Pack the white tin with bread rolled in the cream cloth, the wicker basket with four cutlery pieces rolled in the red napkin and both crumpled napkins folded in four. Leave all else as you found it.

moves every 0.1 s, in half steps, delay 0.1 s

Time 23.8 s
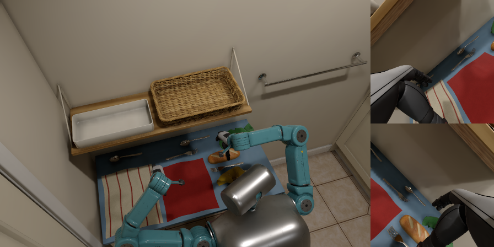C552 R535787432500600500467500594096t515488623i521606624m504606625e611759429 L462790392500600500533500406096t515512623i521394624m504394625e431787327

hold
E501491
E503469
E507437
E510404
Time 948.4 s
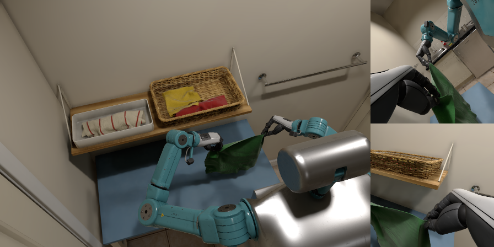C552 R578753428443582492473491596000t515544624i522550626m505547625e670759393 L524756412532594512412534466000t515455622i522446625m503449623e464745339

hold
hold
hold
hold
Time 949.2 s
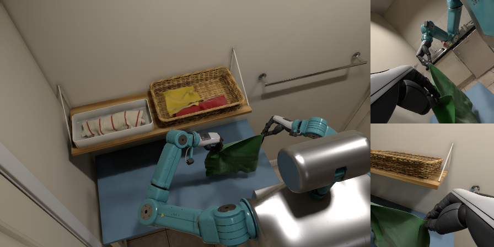C552 R578753428443582492473491596000t515544624i522551626m505546625e670759393 L524756412532594512412534466000t515455622i522446625m503449623e464745339

hold
hold
hold
hold
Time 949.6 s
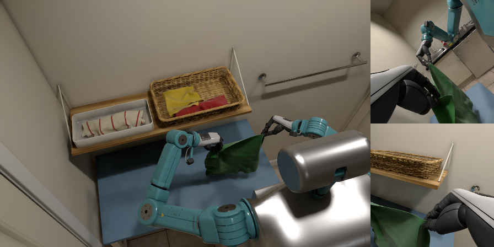C552 R578753428443582492473491596000t515544624i522551626m505546625e670759393 L524756412532594512412534466000t515455622i522446625m503449623e464745339

hold
hold
hold
hold
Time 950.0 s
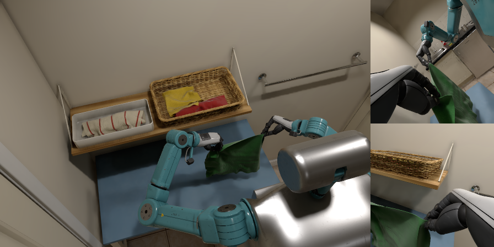C552 R578753428443582492473491596000t515544624i522551626m505546625e670759393 L524756412532594512412534466000t515455622i522446625m503449623e464745339

hold
hold
hold
hold
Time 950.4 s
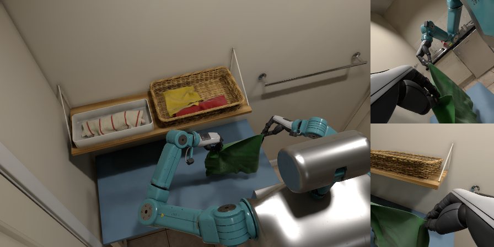C552 R578753428443582492473491596000t515544624i522551626m505546625e670759393 L524756412532594512412534466000t515455622i522446625m503449623e464745339

hold
hold
hold
hold
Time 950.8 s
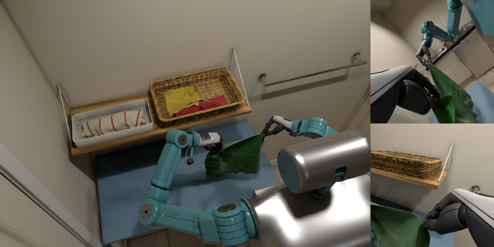C552 R578753428443582492473491596000t515544624i522551626m505547625e670759393 L524756412532594512412534466000t515455622i522446625m503449623e464745339

hold
hold
hold
hold
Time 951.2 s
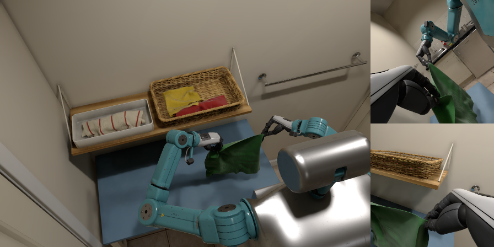C552 R578753428443582492473491596000t515544624i522550626m505547625e670759393 L524756412532594512412534466000t515455622i522446625m503449623e464745339

hold
hold
hold
hold
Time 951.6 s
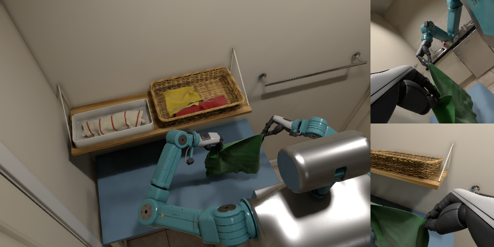C552 R578753428443582492473491596000t515544624i522550626m505547625e670759393 L524756412532594512412534466000t515455622i522446625m503449623e464745339

hold
hold
hold
hold
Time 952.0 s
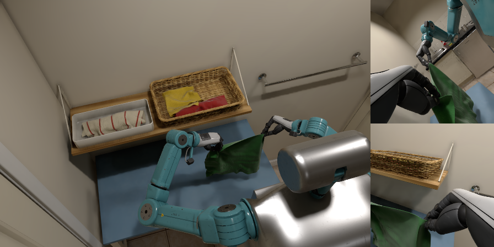C552 R578753428443582492473491596000t515544624i522550626m505547625e670759393 L524756412532594512412534466000t515455622i522446625m503449623e464745339

hold
B498496500
B494486500
B489472500
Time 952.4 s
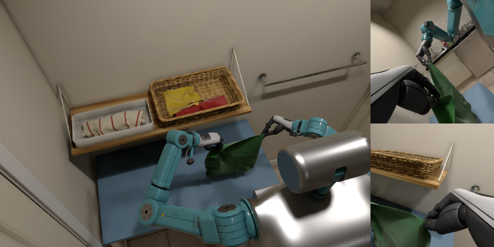C552 R580753428443582492473491596000t515544624i522550626m505547625e673759392 L526756411532594512413534466000t515455622i522446625m503449623e466745338

L509498498 B483460500
B480452500
B479449500
B480452500
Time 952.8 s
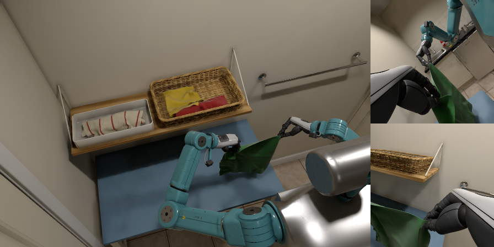C552 R602753425443582492473491596000t515544624i522550626m505547625e694759390 L548755408532594512412534466000t515455622i522446625m503449623e487745336

B483460500
B488472500
B495486500
hold
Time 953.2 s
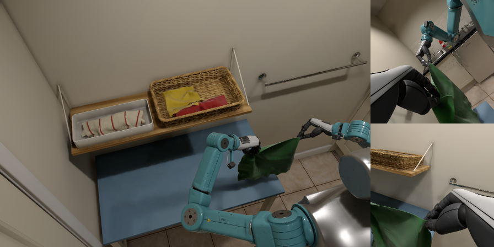C552 R617753423442581492473491596000t515544624i522550626m505547625e708759388 L563755406531594512412534466000t515455622i522446625m503449623e502745334

hold
hold
hold
hold
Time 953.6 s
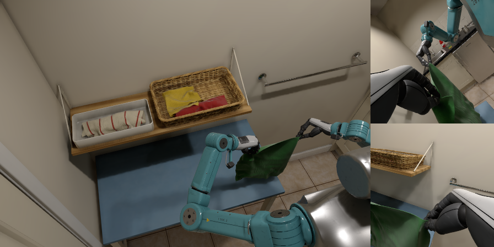C552 R616753424443582492473491596000t515544624i522550626m505547625e707759388 L562755407532594512412534466000t515455622i522446625m503449623e501745334

R500500500
hold
hold
hold
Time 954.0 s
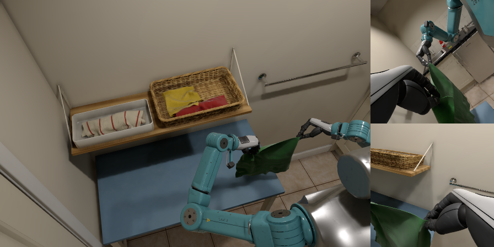C552 R615753424443582492473491596000t515544624i522550626m505547625e708759388 L561756407532594512412534466000t515455622i522446625m503449623e501745334

hold
hold
hold
hold
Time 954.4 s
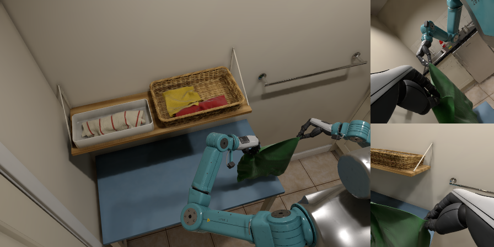C552 R616753424443582492473491596000t515544624i522550626m505547625e708759388 L562756407532594512412534466000t515455622i522446625m503449623e501745334

hold
hold
hold
hold
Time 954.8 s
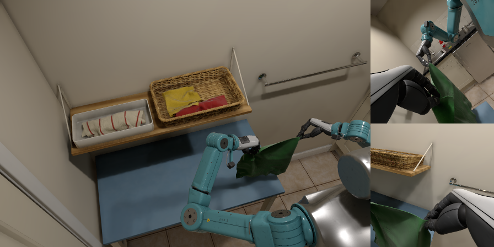C552 R616753424443582492473491596000t515544624i522550626m505547625e708759388 L562756407532594512412534466000t515455622i522446625m503449623e501745334

hold
hold
hold
hold
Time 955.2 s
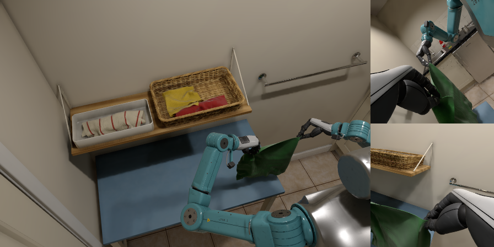C552 R616753424443582492473491596000t515544624i522550626m505547625e708759388 L562756407532594512412534466000t515455622i522446625m503449623e501745334

hold
R500502500 L500502500
R500512500e494518498 L500512500e504518501
R500530500e488540497 L500530500e505540504
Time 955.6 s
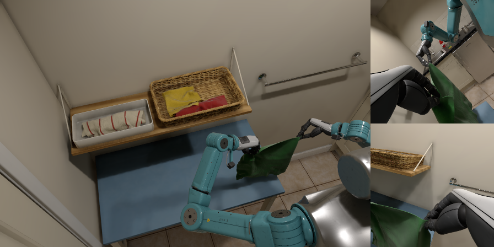C552 R616754424443582492473491596000t515544624i522550626m505547625e707761388 L562757407532594512412534466000t515455622i522446625m503449623e501746334

R499544502e487556496 L499544502e505556504
R499550502e489560495 L499550502e505556504
R500548500e489558495 L500548500e503554503
R501538498e487554501 L501538498e501548504
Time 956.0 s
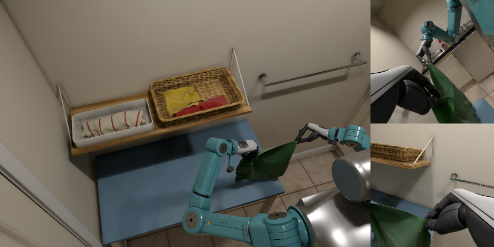C552 R616764424443582492473491596000t515544624i522550626m505547625e705773386 L562767407532594512412534466000t515455622i522446625m503449623e502758335

R501522498e486538504 L501522498e501534504
R500506500e491518504 L500506500
R500498500e496502499
hold
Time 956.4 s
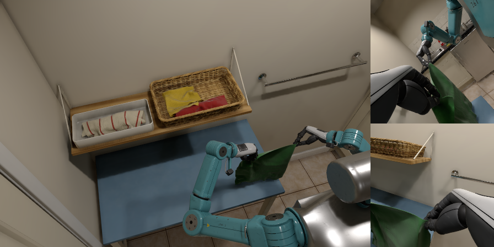C552 R616767424443582492473491596000t515544624i522550626m505547625e703778387 L562769407532594513412534466000t515455622i522446625m503449623e502762335

hold
hold
hold
R503500490501502496500 L502502494502498501500
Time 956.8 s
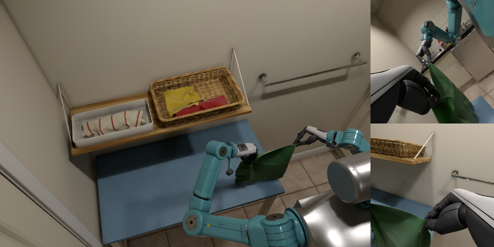C552 R616767424443582492473491596000t515544624i522550626m505547625e703778387 L562769407532594512412534466000t515455622i522446625m503449623e502762335

R505500483502502492500 L501502488506496502500
R505500481503502490500 L502504486506494502500
R507502483501502490500 L501506488506494502500
R506504487500502492500 L502508492506494502500
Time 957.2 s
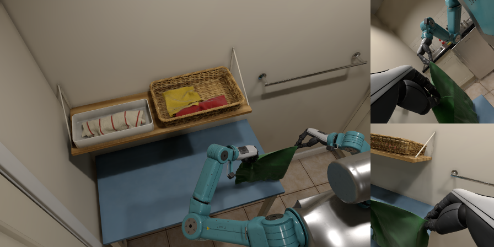C552 R617767420448585494474491596000t515545624i522551626m505547625e702777388 L562770405530594517413534464000t515455622i522446625m503449623e501763331

R503506488502502492500 L502510494506496502500
R502506492502502492500 L500512494504496501500
R501508496 L499516496504496501500
R501510498501500498500 L498518499
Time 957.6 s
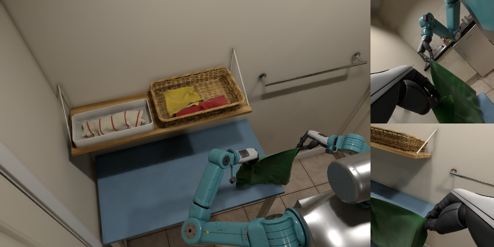C552 R618769418452588495475491596000t515545624i522551626m505547625e702777388 L562773404529593521414535462000t515455622i522446625m503449623e501764327

R502514501501500498500 L499520502
R500522506 L497526510
R496532513 L496534515
R495536519 L495538519
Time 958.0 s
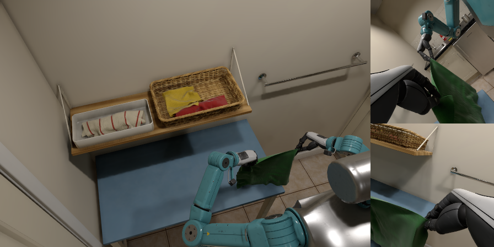C552 R617773420453588496475491596000t515545624i522551626m505547625e703779386 L561778405529593522414535462000t515455622i522446625m503449623e502766326

R496534522 L494536521
R496534524502500501500 L496534524501500502500
R493532525504500501500 L493530525503500503500
R493532527504500501500 L493530527504500501500
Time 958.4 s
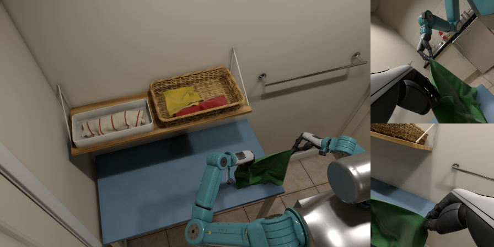C552 R616780425452588497475490596000t515545624i522551626m505547625e705780383 L560785410528593522414535463000t515455622i522446625m503449623e505768328

R492530529506500502500 L491532531506498502500
R493532533508500502500 L491534533506498502500
R492536535508500502500 L490536535505500504500
R489540539506502502500 L492538537505500504500
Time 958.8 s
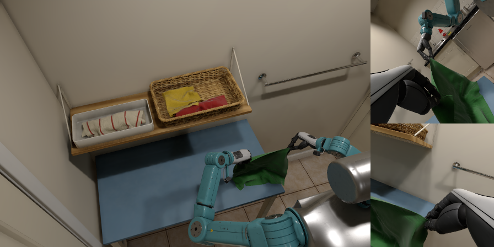C552 R615787432452587500475486596000t515545624i522551626m505547625e705781381 L558793417527593526414535464000t515455622i522446625m503449623e508771331

R489544540506502502500 L491542541506500502500
R488546542508500502500 L488544544508500502500
R488546542508500502500 L488544544508500502500
R490546543508500502500 L488542542505500504500
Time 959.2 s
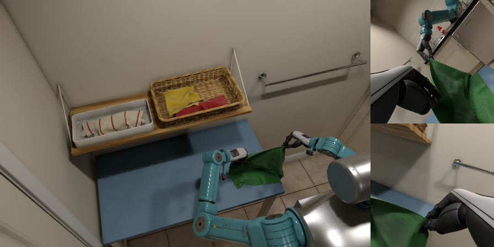C552 R612797441451587504475481595000t515545624i522551626m505547625e702783380 L556802426526592530413536466000t515455622i522446625m503449623e513773337

R491544541508500502500 L489542540505498504500
R489544540507500504500 L489540539506498502500
R489544539506500502500 L489540539506500502500
R492542537506500502500 L489538539505500504500
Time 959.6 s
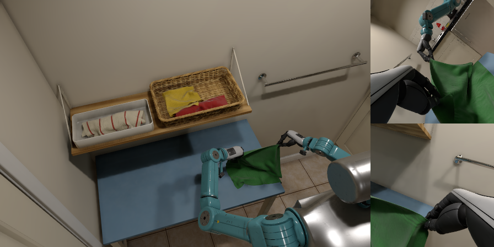C552 R610807449449586508475476594000t515545624i522551626m505547625e699784380 L554810435524591533413536467000t515455622i522446625m503449623e518774343

R492540537506500502500 L492534537505500504500
R492536535506502502500 L493530533506500502500
R491532531506500502500 L491528531506498502500
R492528529506500502500 L491526531505498504500
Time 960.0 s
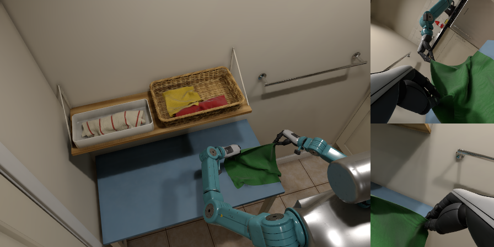C552 R608815458448585512476472593000t515545624i522551626m505547625e695784382 L552818443523590537412536468000t515455622i522446625m503449623e523774350

R492526529506500502500 L492524529
R493524527506500502500 L493522527504500501500
R493520525 L493520527504500501500
R496520524504500501500 L493518525504500501500
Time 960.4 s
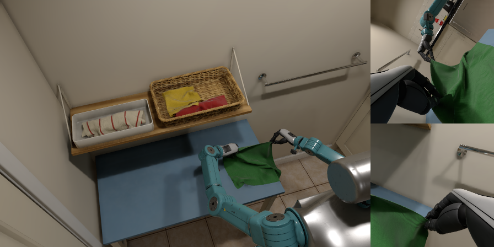C552 R606819463448584515476469592000t515545624i522551626m505547625e691784384 L550822448522589539412536469000t515455622i522446625m503449623e527771357

R496518524504500501500 L494516523503500503500
R496516522504500501500 L494516523503500503500
R495514519504500501500 L494514521
R497510512 L497508512502500501500
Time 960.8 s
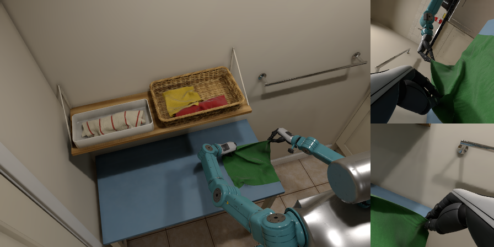C552 R605823467447583517476467591000t515545624i522551626m505547625e688783386 L549825453521589541411535470000t515455622i522446625m503449623e532767365

hold
R500500500
hold
hold
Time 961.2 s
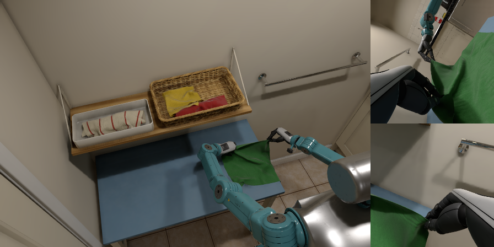C552 R605823468447583517476466591000t514545624i522551626m505547625e687783387 L549825454521588542411535470000t515455622i522446625m503449623e532766366

hold
hold
hold
hold
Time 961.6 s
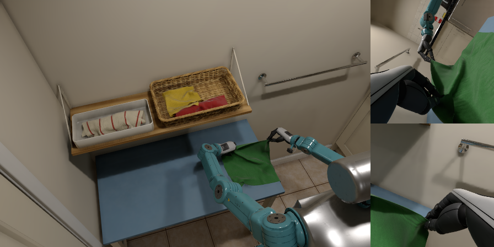C552 R605823468447583517476466591000t514545624i522551626m505547625e687783387 L549825454521588542411535470000t515455622i522446625m503449623e532766366

R504488487 L501488490498500499500
R505476474496500499500e522504489 L504476476496500499500
R507468467494500498500e526504489 L507470467496500499500
R506466464494500498500e526502489 L508468465495500496500
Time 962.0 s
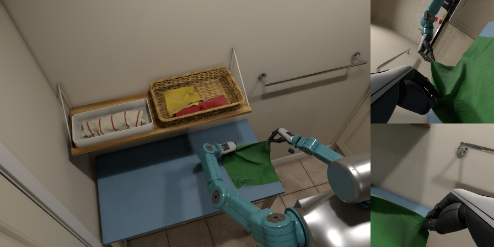C552 R606818463448584515476469592000t515545624i522551626m505547625e690783385 L550821449521589539412535469000t515455622i522446625m503449623e528771358

R506462462494500498500e527502487 L509464461495500496500
R507456458494500500500e525502486 L510460457495500496500
R509452453492500500500e527500487 L509454453495500496500
R508448448492500498500e524498490 L510448449493500496500
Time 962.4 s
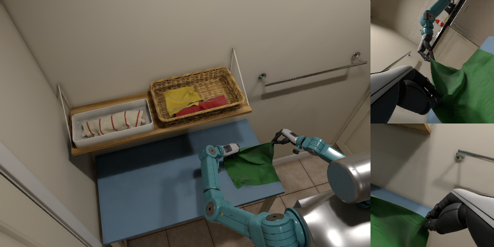C552 R608810455448585511476473593000t515545624i522551626m505547625e696784382 L552813440523590536412535467000t515455622i522446625m503449623e521774348

R509440444492500498500e522496494 L510440443491500495500
R509430438490500497500 L509434436491500495500
R509422432488500497500 L509426430491502495500
R507418429488500497500 L510422426491502495500
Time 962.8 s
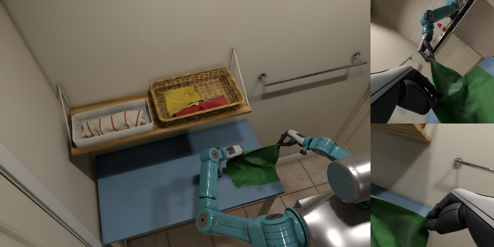C552 R610796441450586506476480595000t515545624i522551626m505547625e700783381 L554799427525592531413535465000t515455622i522446625m503449623e512773337

R506422435490500497500 L509424430493500496500e455474454
R503430443490498497500 L507432438492500498500
R501440451492498498500 L504442447492502498500
R501448459494500498500 L504450455495502496500
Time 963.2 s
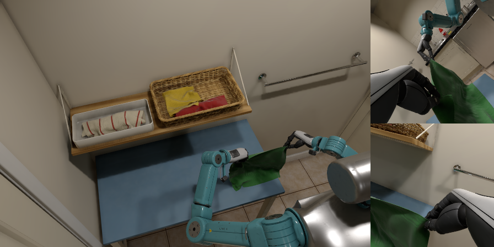C552 R611781429451587501476486596000t515545624i522551626m505547625e699782384 L555785413526593525414535463000t515455622i522446625m503449623e504767329

R501458465494500498500 L502458461497500497500
R500462469 L501462465497500497500
R499468473496500499500 L502468469496500499500
R500472477496500499500 L501472475496500499500
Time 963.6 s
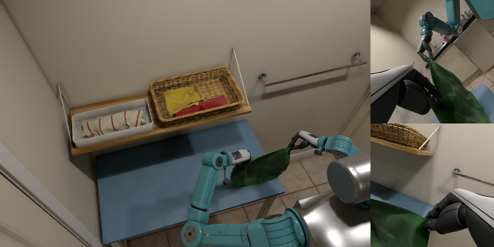C552 R611772421452588498476489596000t515545624i522551626m505547625e695781387 L556776405528593523414535462000t515455622i522446625m503449623e500763324

R499478483e489490518 L500476479
R499480487498500499500e492490514 L500480484
R499486489 L500486485
R498488491498498499500 L499488489
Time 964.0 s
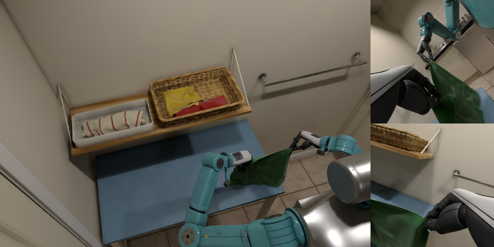C552 R611769419452588497476490597000t515545624i522551626m505547625e693780389 L556773402528593522414535462000t515455622i522446625m503449623e498761322

hold
R499496498 L501498498498502499500
R500500500 L500500500
R500500500
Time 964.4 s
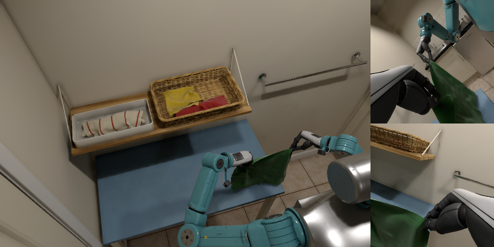C552 R611768418453588496475491596000t515545624i522551626m505547625e692779390 L556772401528593521414535462000t515455622i522446625m503449623e498760322

hold
hold
hold
hold
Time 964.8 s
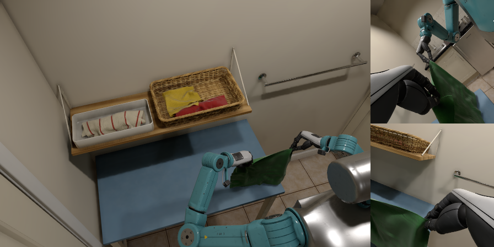C552 R611768418453588496475491596000t515545624i522551626m505547625e692779390 L556772401528593521414535462000t515455622i522446625m503449623e498761322

hold
hold
hold
hold
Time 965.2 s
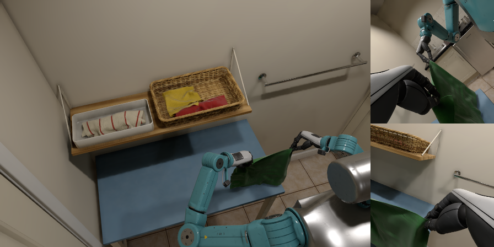C552 R611768418453588496475491596000t515545624i522551626m505547625e692779390 L556772401528593521414535462000t515455622i522446625m503449623e498761322

hold
hold
hold
R500506500 L500506500
